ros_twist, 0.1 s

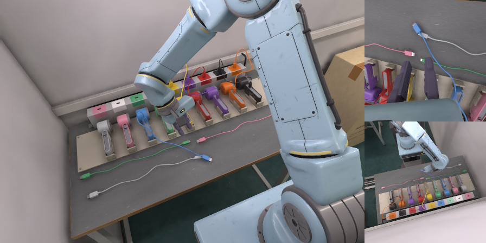R 429 144 134, -32 -26 -91, -35 93 -14, 24. Base. Camera 18 260 640, 65 -19 -73, -36 -93 -8

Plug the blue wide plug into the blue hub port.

twist: {linear: {x: -0.071, y: -0.050, z: -0.054}, angular: {x: -0.15, y: 0.89, z: 0.38}}
gripper: {position: 0.024}
cmd_vel: {linear: {x: 0.000, y: 0.000}, angular: {z: 0.00}}
